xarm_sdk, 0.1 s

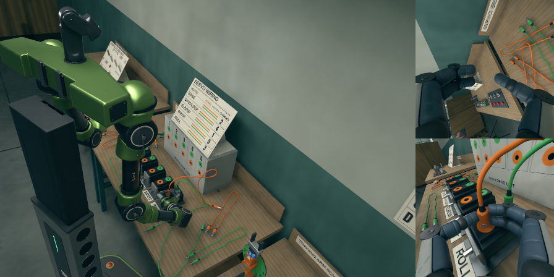R 415 -105 96, 74 64 -22, 64 -76 -9, 11, tips 0 -15 128, 12 12 129, -12 14 130. L 661 403 334, 83 25 -50, -49 -10 -87, 30, tips 0 24 130, 12 -22 130, -12 -22 130. Base. Camera -516 -884 1359, 69 43 -59, 59 -80 11
right.set_servo_cartesian([414.9, -104.9, 96.0, -157.2, -76.3, 17.7])
right.set_gripper_position(77)
right.move_thumb(0.0, -15.5, 127.6)
right.move_index(11.5, 12.0, 129.0)
right.move_middle(-11.5, 14.2, 129.5)
left.set_servo_cartesian([661.1, 403.3, 334.3, -119.7, 2.0, -74.3])
left.set_gripper_position(199)
left.move_thumb(0.0, 24.2, 129.7)
left.move_index(11.5, -22.5, 130.5)
left.move_middle(-11.5, -22.5, 130.5)
base.move(0.0, 0.0, 0.0)

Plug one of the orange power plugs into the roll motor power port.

right.set_servo_cartesian([414.9, -104.6, 100.0, -155.9, -76.6, 16.4])
right.set_gripper_position(0)
right.move_thumb(0.0, 2.5, 115.6)
right.move_index(11.5, -2.6, 120.6)
right.move_middle(-11.5, -0.2, 122.2)
left.set_servo_cartesian([661.0, 403.3, 334.8, -119.7, 2.0, -74.2])
left.move_thumb(0.0, 24.2, 128.9)
left.move_index(11.5, -22.6, 130.3)
left.move_middle(-11.5, -22.6, 130.3)
base.move(0.0, -0.1, 0.0)
